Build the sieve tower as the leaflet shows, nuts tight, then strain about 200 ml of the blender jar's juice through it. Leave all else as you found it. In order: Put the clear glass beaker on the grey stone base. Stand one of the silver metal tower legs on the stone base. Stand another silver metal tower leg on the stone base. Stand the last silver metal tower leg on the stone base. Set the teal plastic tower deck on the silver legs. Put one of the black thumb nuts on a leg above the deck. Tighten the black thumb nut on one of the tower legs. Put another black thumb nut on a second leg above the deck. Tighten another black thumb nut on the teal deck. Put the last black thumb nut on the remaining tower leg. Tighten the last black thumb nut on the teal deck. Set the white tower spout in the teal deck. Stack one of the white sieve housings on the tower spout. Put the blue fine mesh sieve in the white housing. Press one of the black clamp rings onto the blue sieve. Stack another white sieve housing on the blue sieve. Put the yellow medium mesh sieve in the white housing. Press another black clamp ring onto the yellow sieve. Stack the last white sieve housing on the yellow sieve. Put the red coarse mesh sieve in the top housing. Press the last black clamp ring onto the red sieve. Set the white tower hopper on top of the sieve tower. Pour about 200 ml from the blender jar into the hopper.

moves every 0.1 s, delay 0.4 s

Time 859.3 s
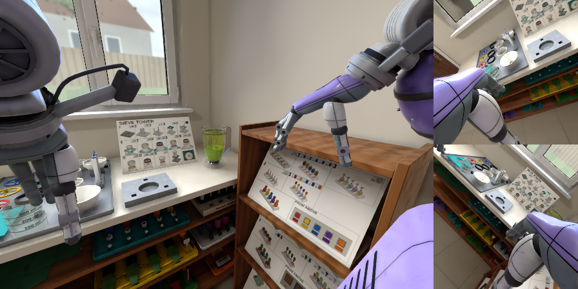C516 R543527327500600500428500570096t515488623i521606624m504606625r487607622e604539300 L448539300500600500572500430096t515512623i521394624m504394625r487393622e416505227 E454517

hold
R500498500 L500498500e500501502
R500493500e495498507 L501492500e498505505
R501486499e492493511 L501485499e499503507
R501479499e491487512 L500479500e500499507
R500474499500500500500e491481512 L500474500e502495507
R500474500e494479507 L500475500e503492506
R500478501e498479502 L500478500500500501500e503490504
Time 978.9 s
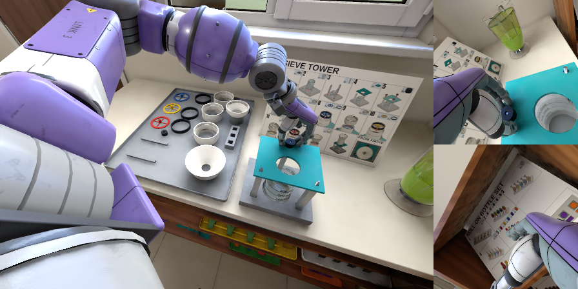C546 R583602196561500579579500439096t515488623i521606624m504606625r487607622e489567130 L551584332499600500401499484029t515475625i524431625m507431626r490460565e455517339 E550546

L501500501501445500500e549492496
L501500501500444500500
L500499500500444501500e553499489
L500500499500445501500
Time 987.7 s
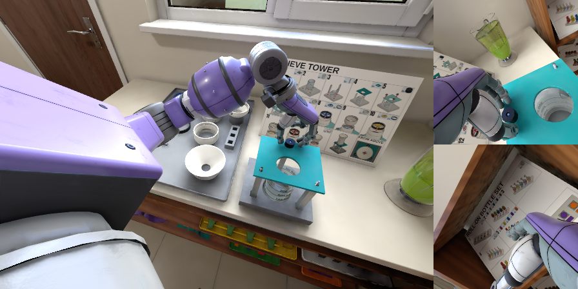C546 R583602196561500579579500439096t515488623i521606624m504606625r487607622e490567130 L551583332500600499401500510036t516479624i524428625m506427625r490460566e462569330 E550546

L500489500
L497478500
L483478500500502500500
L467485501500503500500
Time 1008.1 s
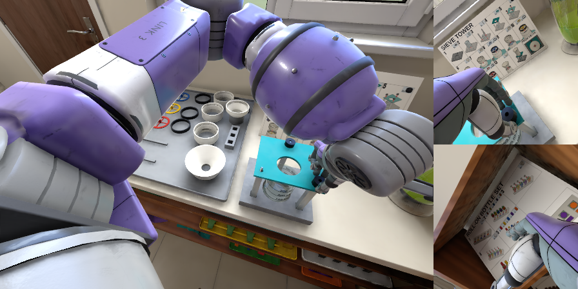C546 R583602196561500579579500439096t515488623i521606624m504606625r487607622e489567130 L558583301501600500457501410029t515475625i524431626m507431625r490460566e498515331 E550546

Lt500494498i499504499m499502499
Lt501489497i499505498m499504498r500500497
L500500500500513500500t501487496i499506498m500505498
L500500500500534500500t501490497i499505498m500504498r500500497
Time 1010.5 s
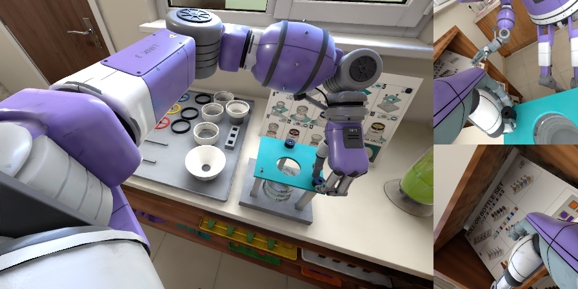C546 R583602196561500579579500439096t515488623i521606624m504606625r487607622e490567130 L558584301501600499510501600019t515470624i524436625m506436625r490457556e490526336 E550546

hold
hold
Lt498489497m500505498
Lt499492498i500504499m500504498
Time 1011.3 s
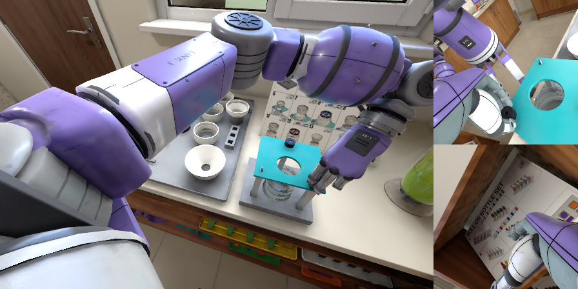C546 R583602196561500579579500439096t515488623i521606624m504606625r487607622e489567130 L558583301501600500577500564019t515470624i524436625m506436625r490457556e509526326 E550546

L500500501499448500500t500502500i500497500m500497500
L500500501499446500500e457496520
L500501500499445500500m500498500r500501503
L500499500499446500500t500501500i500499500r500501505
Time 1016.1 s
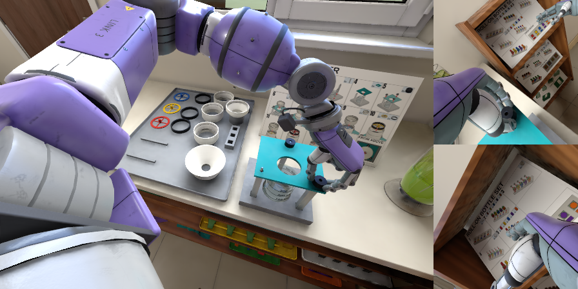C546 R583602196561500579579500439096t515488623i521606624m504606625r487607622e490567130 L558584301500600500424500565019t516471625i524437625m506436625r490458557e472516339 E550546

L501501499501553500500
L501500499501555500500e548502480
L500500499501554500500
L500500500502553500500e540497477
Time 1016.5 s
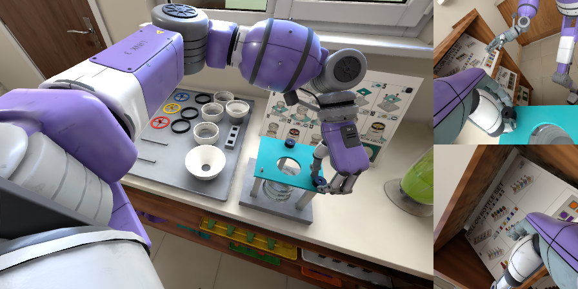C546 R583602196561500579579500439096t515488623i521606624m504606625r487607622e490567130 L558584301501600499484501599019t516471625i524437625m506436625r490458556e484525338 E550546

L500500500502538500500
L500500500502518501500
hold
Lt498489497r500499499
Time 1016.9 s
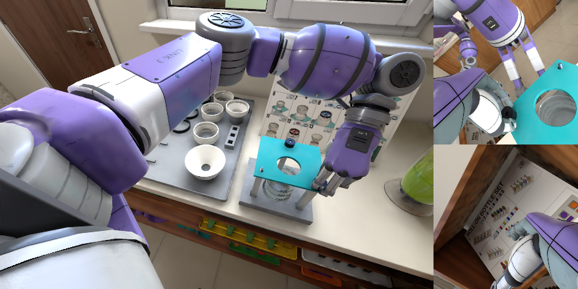C546 R583602196561500579579500439096t515488623i521606624m504606625r487607622e490567130 L558584301502600498559500581019t516471625i524437625m506436625r490458556e503526330 E550546

Lt498491497i499504499m500505498
Lt499496499i500502500m500502499
L500500500500498500500t501500500i500499500m500499500r500501501
L500500500500483500500t501501500i500499500
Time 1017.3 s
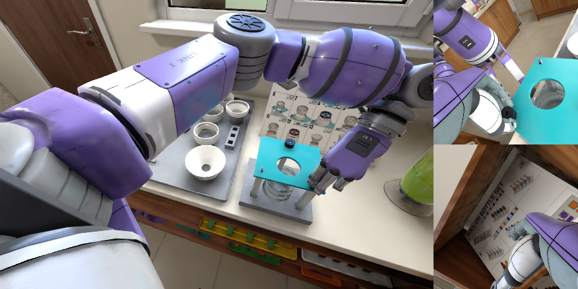C546 R583602196561500579579500439096t515488623i521606624m504606625r487607622e490567130 L558584301501600499577500564019t516471625i524437625m506436625r490457556e510526326 E550546

L500501500500463500500t500501500i500498500m500498500e474501516
L500500501500450500500t500502500i500498500m500498500
L500500501499446500500t500504500i500496500m500496500e456499522
L500500501499446499500
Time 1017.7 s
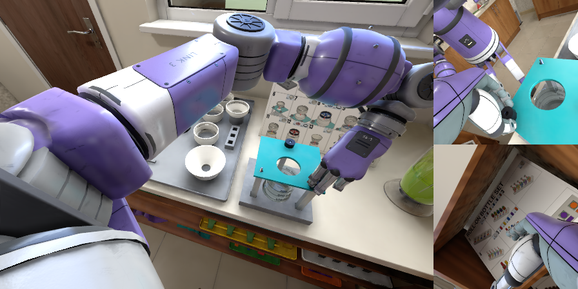C546 R583602196561500579579500439096t515488623i521606624m504606625r487607622e490567130 L558584301500600500574500567021t516472625i524436625m506435626r490457556e510526326 E550546

L499499500499446500500t500502500r500501503e453491516
L499499500499446500500r500501505
L500500500500447499500t500499500i499500500r500502506
Re500500499 L500500500499452499500r500501505e468481503
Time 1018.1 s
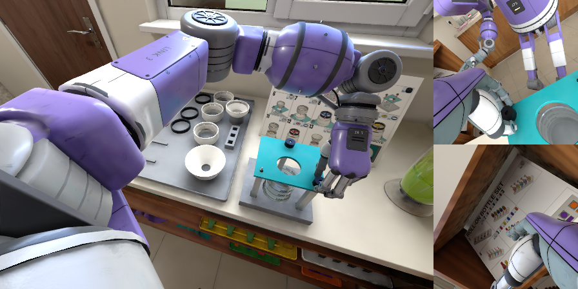C546 R583602196561500579579500439096t515488623i521606624m504606625r487607622e490567129 L558584301500600500512500599028t516475625i524433625m506432626r490458557e496526334 E550546

L500499500499460499500r500501504e481471498
L500500500500464500500
L500499500500467500500t499500500r500500502
L499500499499470500500e497484496
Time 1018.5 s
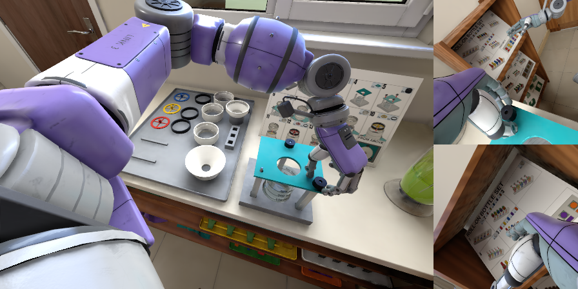C546 R583602196561500579579500439096t515488623i521606624m504606625r487607622e490567130 L558584301500600501438500578030t516476625i524431626m506431626r490460562e478522339 E550546

L499500499499470500500e497503501
L500500500500469500500e498519505
L501500501500461500500e506525505
L501500501500453500500
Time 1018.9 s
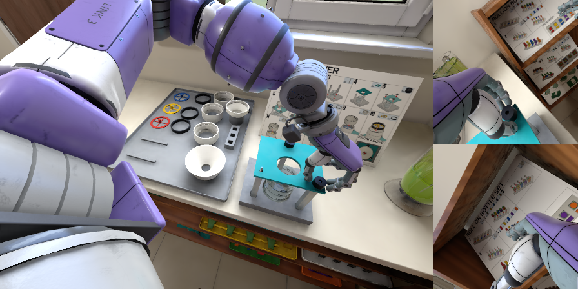C546 R583602196561500579579500439096t515488623i521606624m504606625r487607622e490567129 L558584301500600500407500537029t515475625i524431626m506431626r490460566e472509337 E550546

L502499501500447499500
L502499500500446499500
L501500500500446500500e552499485
L500501500500448501500e552492480
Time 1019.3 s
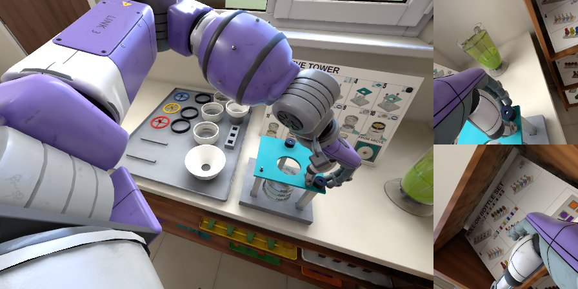C546 R583602196561500579579500439096t515488623i521606624m504606625r487607622e490567129 L558584301500600500401500486029t515475625i524431626m506431626r490460566e472514338 E550546

L500500500500467501500
hold
L499500500
hold
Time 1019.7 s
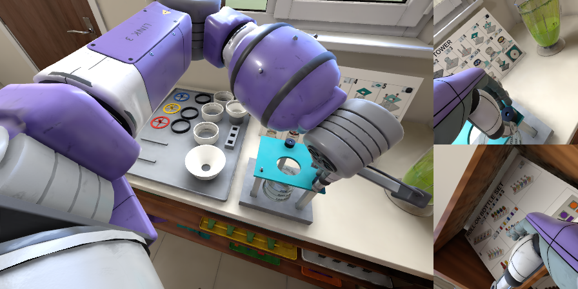C546 R583602196561500579579500439096t515488623i521606624m504606625r487607622e490567129 L559584301501600499440500420029t515475625i524432626m506431626r490460566e489517335 E550546

hold
L500500500501499500500
L500500500500500500500t500494500i500505500m500506500
hold
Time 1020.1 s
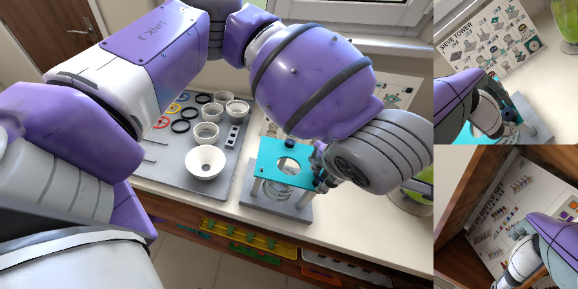C546 R583602196561500579579500439096t515488623i521606624m504606625r487607622e490567129 L558584301501600499457500410029t515475625i524432626m506431626r490460566e497515332 E550546

L500500500500501500500t500494500i500506500m500506500
Lt500499500m500501500
L500500500500502500500t501494498i500502499m500503498r500500499
Lt501489497i499504499m500505498r500500497
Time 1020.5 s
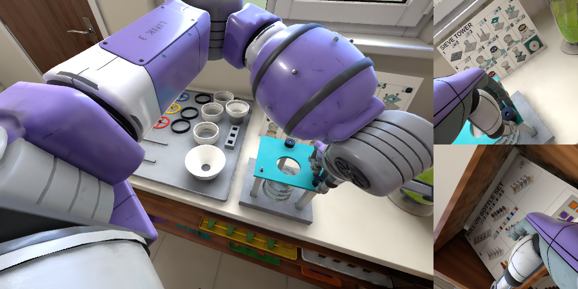C546 R583602196561500579579500439096t515488623i521606624m504606625r487607622e490567129 L558584301501600499457500410024t515473625i524434626m506434626r490460566e498515332 E550546

L500501500500511500500t501486496i499505498m500506497e490496504
L500500500500531500500r500500497
L499500500500547500500i499506498m499506498r500500497e455501516
L499500501500553500500
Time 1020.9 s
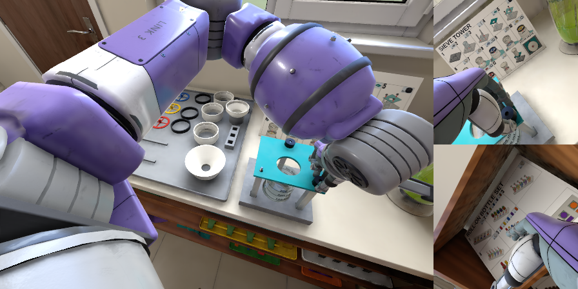C546 R583602196561500579579500439096t515488623i521606624m504606625r487607622e490567129 L558584301501600500455500411021t515472625i524436626m507436625r490460565e497515332 E550546

L500500500500552499500i499507498r500500497e455502510
L500500500500548499500
L500500500500545500500r500499497e478491501
L500500500500540500500
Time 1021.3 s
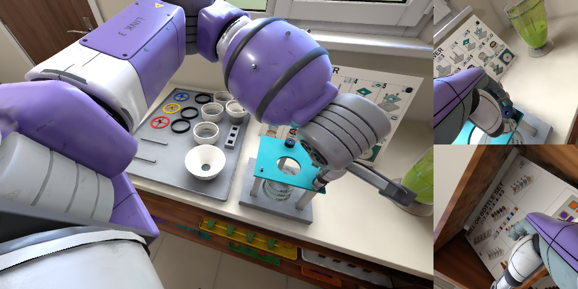C546 R583602196561500579579500439096t515488623i521606624m504606625r487607622e490567129 L558584301500600500418500443020t516471624i524436625m506436625r490460561e487515336 E550546

L501500501500535499500
L501500501500534499500t499488497r500499498e499509502
L500500500500534499500
L500500500500536500500
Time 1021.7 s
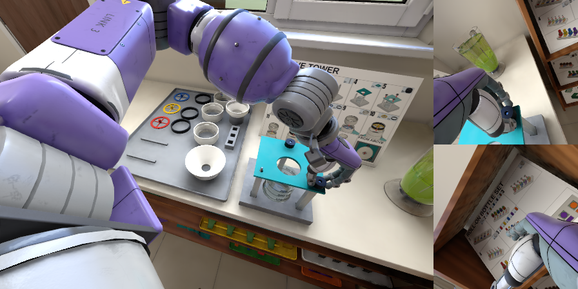C546 R583602196561500579579500439096t515488623i521606624m504606625r487607622e490567129 L558584301500600500400500509019t516471624i524436625m506437625r490459558e472513338 E550546

L500500499500538500500m501505498r500499499
L500500499500544500500
L500500499500549499500
L500500499500554499500e541513492
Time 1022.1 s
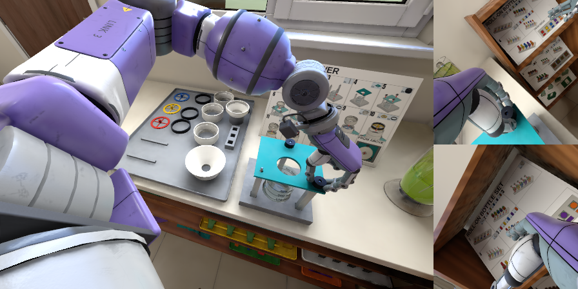C546 R583602196561500579579500439096t515488623i521606624m504606625r487607622e490567129 L558584301500600500420500561019t516470624i524436625m506437625r490458556e472518339 E550546

L500500499501554500500
L500499499501554500500e548502483
L500499499501554500500
L500500499501553500500t498488496e543498478
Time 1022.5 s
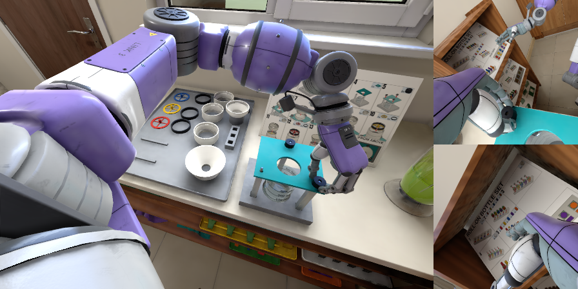C546 R583602196561500579579500439096t515488623i521606624m504606625r487607622e490567129 L558584301501600499468501595019t516471624i524436625m507437625r490457555e480526339 E550546

L500500499502550500500
L500499500502533500500
L500499500502514500500
L500499501501503500500
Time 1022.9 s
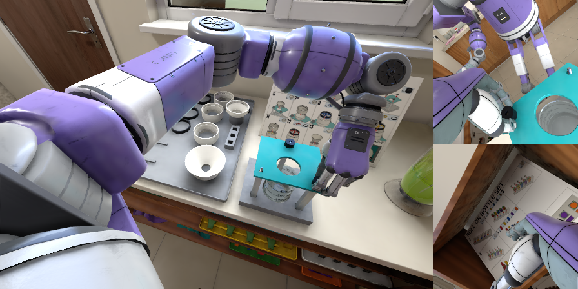C546 R583602196561500579579500439096t515488623i521606624m504606625r487607622e490567129 L558584301501600498546501589019t516471625i524436625m507437625r490457555e499528332 E550546

hold
hold
Lt499490498i499505499m500504499
L500500500501496500500t500496499i500502499m500502499
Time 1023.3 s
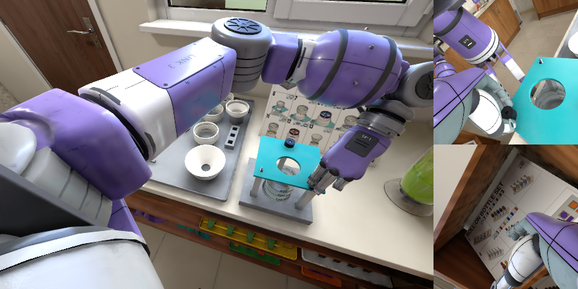C546 R583602196561500579579500439096t515488623i521606624m504606625r487607622e490567129 L558584301501600499577500564019t515471624i524436625m507437625r490457555e509527326 E550546

L500500500501477500500t500501500i500499500m500499500e486499509
L500500500500457500500t500501500i500499500m500499500
L499499501499449500500t500501500i500498500m500498500e462499521
L499500501499448500500t500502500i500497500m500498500
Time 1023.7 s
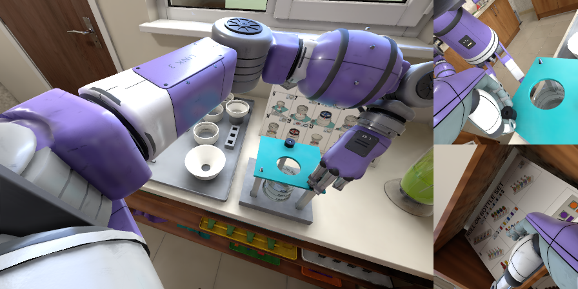C546 R583602196561500579579500439096t515488623i521606624m504606625r487607622e490567129 L558584301501600499576500565020t515471624i524436625m507436626r490457555e509527326 E550546

L500500500499447500500t500503500i500497500m500497500e454496518
L500500500499447500500t500502500
L500499500499446500500i500499500m500498500r500501504e455489511
L500500500499447499500t501500500i500499500r500501505
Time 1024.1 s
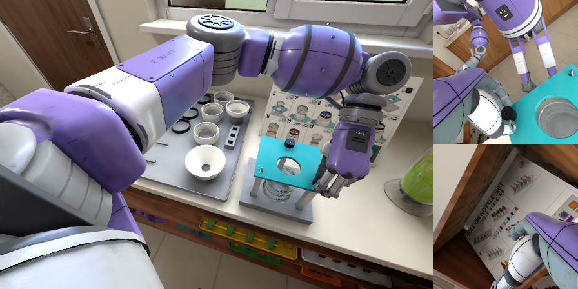C546 R583602196561500579579500439096t515488623i521606624m504606625r487607622e490567129 L558584301501600500525499597024t514473624i524434625m507434626r490457555e499527332 E550546

Re499500500 L500500500499454499500r500501505e471477502
L499500500499459500500r500501506
L499499500500465500500r500501505
L499500499500466500500r500501504
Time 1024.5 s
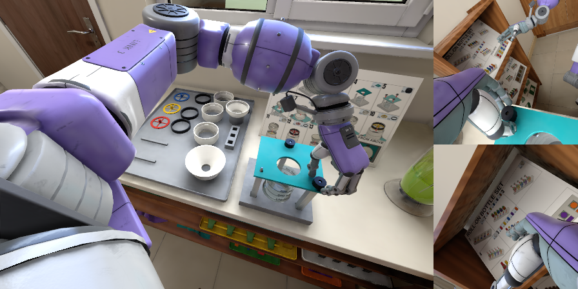C546 R583602196561500579579500439096t515488623i521606624m504606625r487607622e490567129 L559584301500600500449500586029t514475624i524432625m507431626r490458557e480525339 E550546

L500500498499467500500e497494499
L500500499499468500500e497511503
L500500501500463500500
L501499501500459500500
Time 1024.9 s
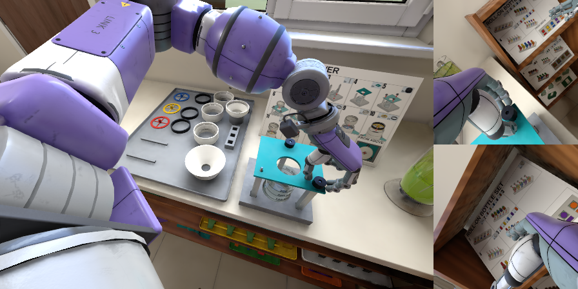C546 R583602196561500579579500439096t515488623i521606624m504606625r487607622e490567129 L558584301500600500410500543029t515475624i524431625m507431626r490459564e471514339 E550546

L502499500500455499500
L501500500500450500500e539499493
L501500500500447500500
L501500500500445500500e553496483
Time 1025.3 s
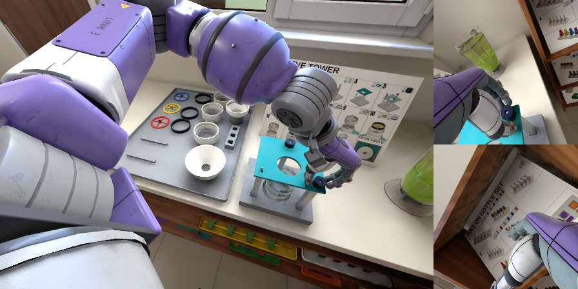C546 R583602196561500579579500439096t515488623i521606624m504606625r487607622e490567129 L558584301500600500400500493029t515475624i524431625m507431626r490460566e471515339 E550546

L500500500500454501500
L500499500501474501500
hold
L499501500
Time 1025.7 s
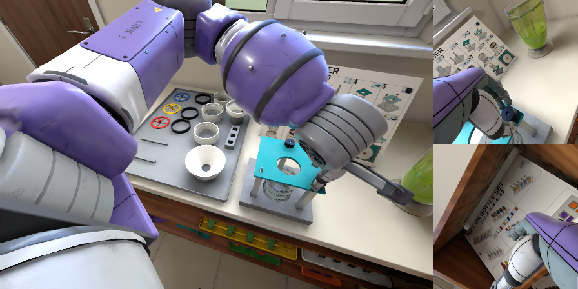C546 R583602196561500579579500439096t515488623i521606624m504606625r487607622e490567130 L558584301502600499431500428029t515475624i524431625m507431626r490460566e486516336 E550546

hold
hold
hold
L500501500
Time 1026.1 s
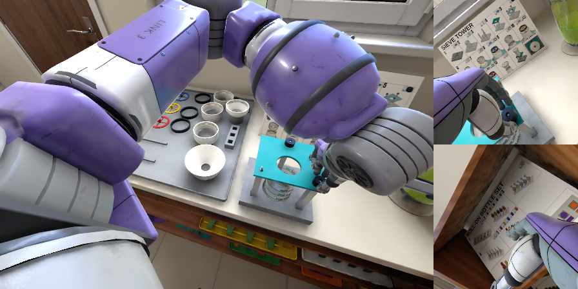C546 R582601196561500579579500439096t515488623i521606624m504606625r487607622e490566129 L558583301501600500458501409029t515475624i524431625m507431626r490460566e497515331 E550546

hold
hold
hold
Lt500496500i500504500m500505500
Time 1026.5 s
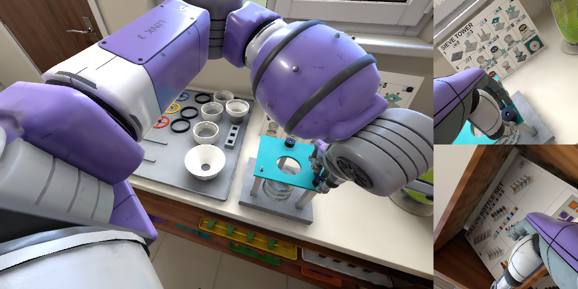C546 R582601196561500579579500439096t515488623i521606624m504606625r487607622e490566129 L558583301501600500457500409029t515475624i524431625m507431626r490460566e498515331 E550546

L500500499500501500500t500495500i500505500m500506500
L500500499500502500500t500495500i500505500m500506500
Lt500495500i500505500m500501499
L500500500500501500500t500499500i500501500m500502499
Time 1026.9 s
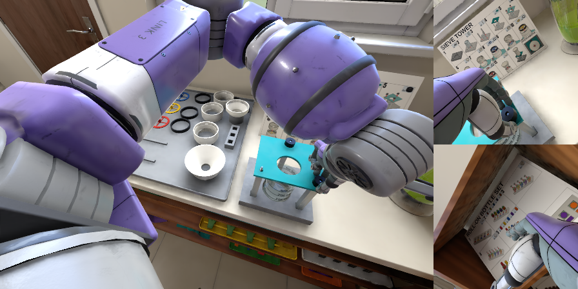C546 R582601196561500579579500439096t515488623i521606624m504606625r487607622e490566129 L558583301501600500457500410029t515475624i524431625m507431626r490460566e498515331 E550546

L500500500500505500500t500495498i499502499m499504498
L500500500500523500500t501492497i499503498m499506498r500500497
L500501500500542500500e459499516
L499500501500552500500t500491498i500504499r500500497
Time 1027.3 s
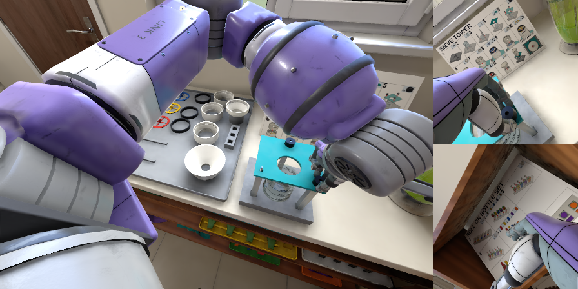C546 R582601196561500579579500439096t515488623i521606624m504606625r487607622e490566129 L558583301501600500456500410021t515471625i524436626m507435626r490460566e497515331 E550546

L499500500500553500500t499490498i499505499m500505499r500500497e449502514
L500500500500550499500t499489497i499506499m500506498
L500500500500546500500r500500497e472494503
L500500500500543500500r500499497e483489500
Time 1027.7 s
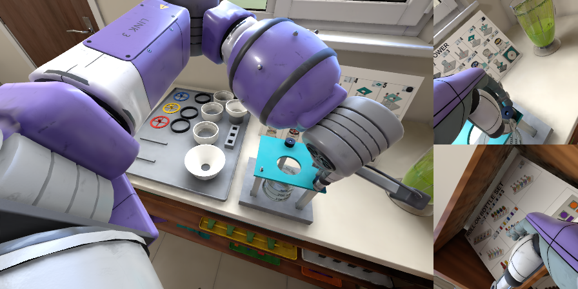C546 R582601196561500579579500439096t515488623i521606624m504606625r487607622e490566129 L558583300500600500423500436020t516471624i524436625m506437625r490460563e489515335 E550546

L500500500499537499500
L500500501500534499500r500499498
L501500501500533499500e504502500
L501500500500535500500r500499498
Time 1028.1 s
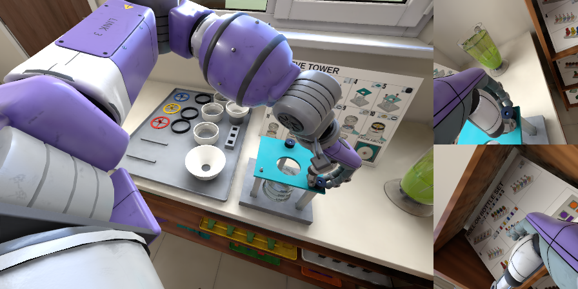C546 R583602196561500579579500439096t515488623i521606624m504606625r487607622e490567129 L558584300500600500400500503019t515470624i524437625m506437625r490460560e472515339 E550546

L500500500500536500500
L500500499500540500500
L500500499500546499500e528520498
L500500499500552499500
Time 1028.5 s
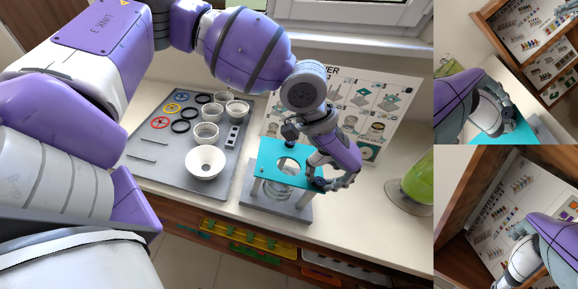C546 R583602196561500579579500439096t515488623i521606624m504606625r487607622e490567129 L558584301501600500414501550019t515471624i524437625m506437625r490458557e471514339 E550546

L500500499501554500500e545510489
L500500499501554500500
L500500499501553500500e546503482
L500500499501554500500
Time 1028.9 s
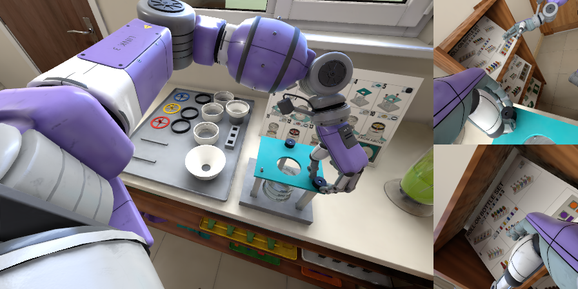C546 R583602196561500579579500439096t515488623i521606624m504606625r487607622e490567129 L558584301501600499459501591019t515471624i524437625m506437625r490458556e478523339 E550546

L500500500501554500500e543498477
L500500500501543500500
L500500500502524500500
L500500500t498488497r500499500
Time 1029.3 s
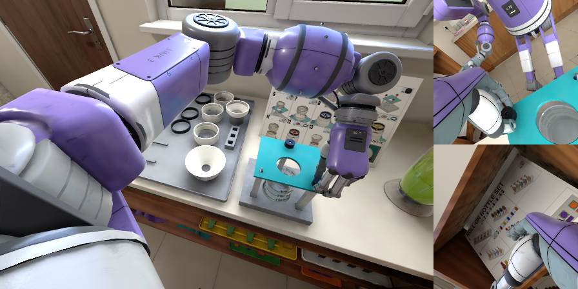C546 R583602196561500579579500439096t515488623i521606624m504606625r487607622e490567130 L558584301501600499537501593019t515471624i524437625m506437625r490458556e497527333 E550546

hold
Lt498492498i500503499m501503499
Lt499496499i500502499m500502499
Lt501500500i500501500m500501500
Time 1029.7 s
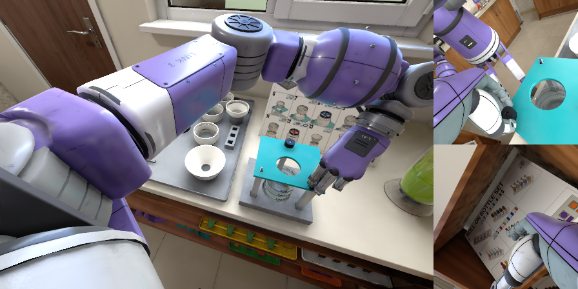C546 R583602196561500579579500439096t515488623i521606624m504606625r487607622e490567130 L558584301501600499577500564019t516471624i524437625m506437625r490458556e509527326 E550546

L500500500500489500500t501501500i500499500m499500500r500501500
L500500500500468500500t501501500i500498500m500499500e480500513
L500500501500453500500t500501500i500497500m500498500
L499500501499447500500t500502500i499497500m500497500e458499522
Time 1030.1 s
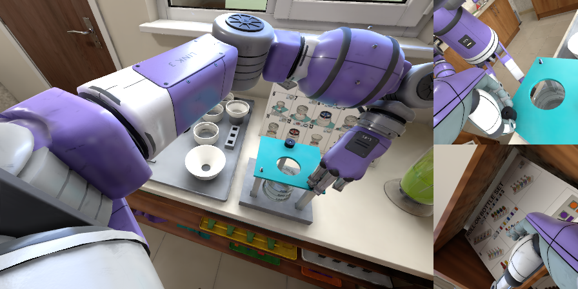C546 R583602196561500579579500439096t515488623i521606624m504606625r487607622e490567130 L558584301501600500577500564020t514471624i524437625m506436626r490457556e509526326 E550546

L499500500499446500500t500503500m500497500
L500499500499446500500t500501500i500498500m500497500r500501503e453495517
L500499501499446500500r500501505
L500500501499447500500r500502507e457485509
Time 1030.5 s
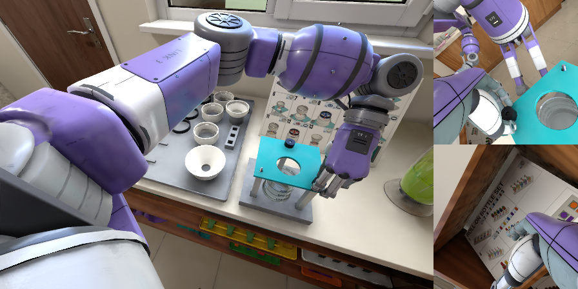C546 R583602196561500579579500439096t515488623i521606624m504606625r487607622e490567129 L558584301501600500537499593024t515473624i524434625m506435626r490458556e502527331 E550546

L500500500499450500500r500501506
L500499500500458499500r500501505e476475500
L500500500500463499500e486468496
L500500500499466500500
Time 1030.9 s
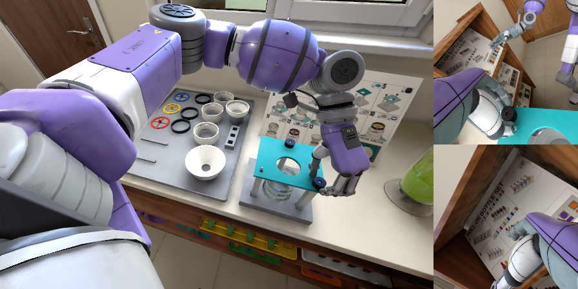C546 R583602196561500579579500439096t515488623i521606624m504606625r487607622e490567129 L558584301500600500459500591028t515475624i524432625m506431626r490459560e483525338 E550546

L499500499499468500500e497479495
L499499499499470500500t500501500e496499500
L500500500500470500500e498516504
L501501501500464500500e502525506
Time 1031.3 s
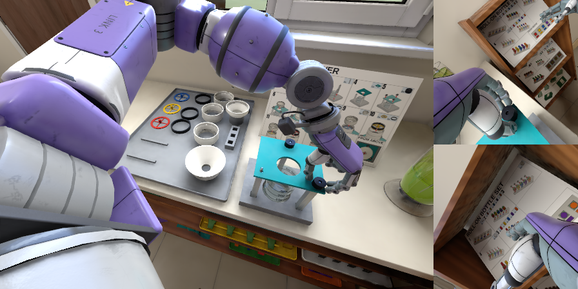C546 R583602196561500579579500439096t515488623i521606624m504606625r487607622e490567129 L558584301501600500414500551028t515475624i524432625m506431626r490460565e473514338 E550546

L501500501500455500500
L501499501500449500500
L501499500500448500500
L501500500500446500500e551501487
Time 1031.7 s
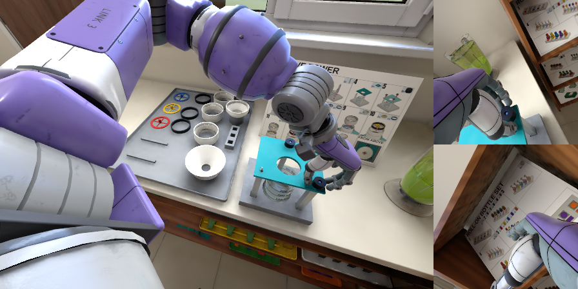C546 R583602196561500579579500439096t515488623i521606624m504606625r487607622e490567129 L558584301500600500400500508029t515475624i524432625m506431626r490460566e471511338 E550546

Re501500500 L501501500500446500500e553494481
L501500500501459500500
L500500500501482501500
hold
